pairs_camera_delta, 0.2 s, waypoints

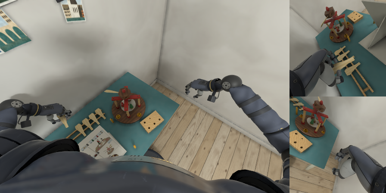R 289 -13 661, 3 49 87, -71 -60 36, 30, tips 15 25 124, 24 69 125, 7 70 126, -9 40 65, -21 39 60. L -486 137 645, -4 67 74, -75 47 -47, 14, tips 17 -25 106, 17 -66 108, 6 -43 71, -10 -40 63, -22 -39 57. Base. Camera 818, 0 -53 -85

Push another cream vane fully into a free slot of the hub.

R: position x=+0 y=+0 z=+0 grip=-1 thumb thumb_x=+0 thumb_y=+0 thumb_z=+0 middle middle_x=+0 middle_y=+0 middle_z=+0 little little_x=+0 little_y=+0 little_z=+0 | L: position x=+32 y=-42 z=-2 rotation rx=-1.0 ry=-0.7 rz=+2.2 grip=-3 thumb thumb_x=+0 thumb_y=-1 thumb_z=-1 index index_x=+0 index_y=+2 index_z=+0 middle middle_x=+0 middle_y=+0 middle_z=+0 ring ring_x=+0 ring_y=+0 ring_z=+0 little little_x=+0 little_y=+0 little_z=+0 | base forward=+0 left=+0 turn_left=+0.0
